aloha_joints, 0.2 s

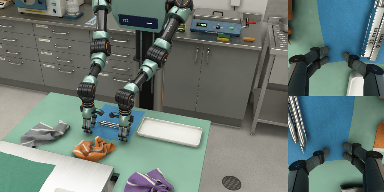R joints 38 -14 42 -11 -80 10, 588 -102 867, 0 0 -100, 100 0 0, 25, tips 0 -21 145, 12 21 146, -12 21 146. L joints 38 -14 41 -11 -80 11, 587 93 867, 0 0 -100, -100 -1 0, 26, tips 0 22 145, 12 -21 146, -12 -21 146. Torso joints 860. Base. Camera 1686 537 1884, -80 -25 -55, -31 95 1
[0.667, -0.252, 0.715, -0.200, -1.397, 0.198, 0.20, 0.000, 0.022, 0.145, 0.012, -0.021, 0.146, -0.012, -0.021, 0.146, 0.660, -0.239, 0.732, -0.191, -1.404, 0.178, 0.20, 0.000, -0.021, 0.145, 0.012, 0.021, 0.146, -0.012, 0.021, 0.146, 0.860, 0.000, 0.000, 0.000]

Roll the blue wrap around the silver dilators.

[0.657, -0.252, 0.722, -0.201, -1.399, 0.196, 0.15, 0.000, 0.018, 0.146, 0.012, -0.017, 0.147, -0.012, -0.017, 0.146, 0.644, -0.241, 0.748, -0.196, -1.409, 0.177, 0.15, 0.000, -0.018, 0.145, 0.012, 0.017, 0.146, -0.012, 0.017, 0.146, 0.860, 0.000, 0.000, 0.000]
